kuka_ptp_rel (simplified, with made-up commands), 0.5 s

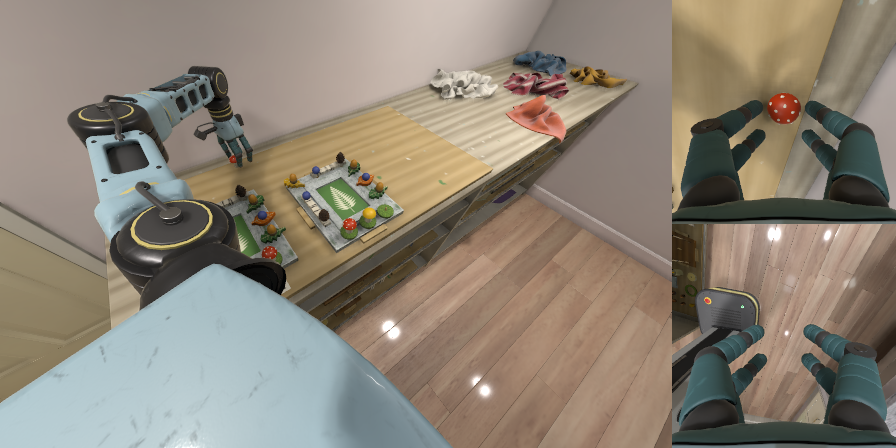R joints 101 105 -89 131 -84 100 -74, 308 -397 970, 0 0 -100, 19 -98 0, 40, tips 18 -28 131, 19 28 131, -19 28 131, -19 -28 131. L joints 76 94 -85 56 96 -83 -126, 303 720 886, 0 0 -100, -4 100 0, 43, tips 19 29 131, 19 -30 131, -19 -30 131, -19 29 131. Torso joints 652. Base. Head 46 53. Camera 103 54 1343, 41 43 -80, 72 -69 0

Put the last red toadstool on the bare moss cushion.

R: GRIP(40.0)
L: PTP_REL {A1 -0.67, A2 -0.41, A3 -0.57, A4 -0.57, A5 0.75, A6 1.00, A7 -0.28}
L: GRIP(30.4)
L: SET_thumb({thumb_x 0.0, thumb_y -9.1, thumb_z 0.0})
L: SET_index({index_x 0.0, index_y 9.3, index_z -0.1})
L: SET_middle({middle_x 0.0, middle_y 8.1, middle_z 0.1})
L: SET_ring({ring_x 0.0, ring_y -10.0, ring_z 0.5})
